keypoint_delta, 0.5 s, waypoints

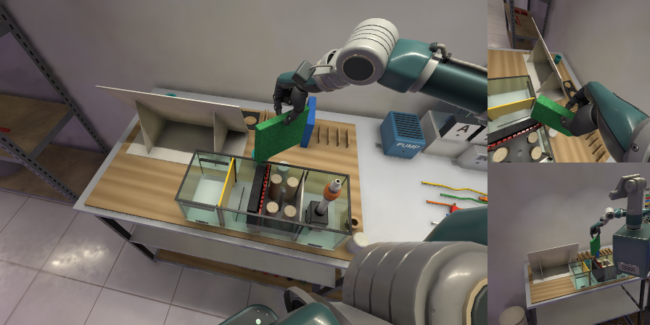R 90 389 409, -14 99 -8, -51 0 86, 7, tips 16 31 124, 16 61 125, 7 45 63, -10 43 56, -22 41 51. Base. Head -28 54. Camera 705, 0 81 58, 100 0 0

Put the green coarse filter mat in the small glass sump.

R410489452521500497512500469t501509497i501492497m500500500r500500500l501499501 B500500500
